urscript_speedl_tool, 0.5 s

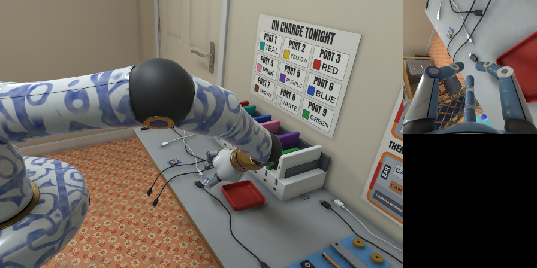R 47 512 706, -42 70 57, 42 71 -57, 26, tips 0 -21 146, 18 11 146, -18 11 147. Base. Camera 1367, 2 47 88, 100 -4 0

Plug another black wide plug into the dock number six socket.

speedl(in_tool([-0.001, 0.007, 0.020, 0.00, 0.00, 0.00]), a=5)
rq_move(208)
set_thumb([0.000, 0.000, 0.000])
set_index([0.000, 0.000, 0.000])
set_middle([0.000, 0.000, 0.000])
set_base([0.000, 0.000, 0.000])
